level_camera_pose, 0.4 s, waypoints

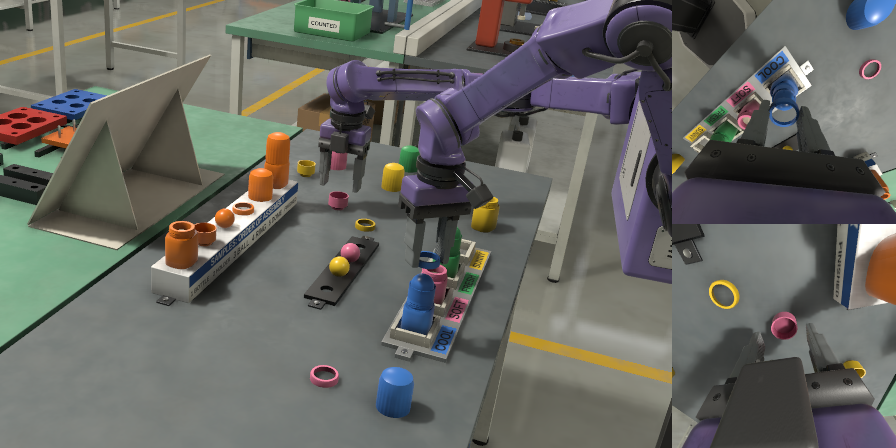R 65 622 1536, 0 100 0, -94 0 33, 61. L 185 538 1065, 0 100 0, -93 0 -37, 40. Base. Camera 682, 4 42 90, 100 -9 0
R516656634500600500406500533061 L546634516500600500407500463040 B500500500

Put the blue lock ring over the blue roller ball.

R516655634500600500406500533061 L546640516500600500407500463032
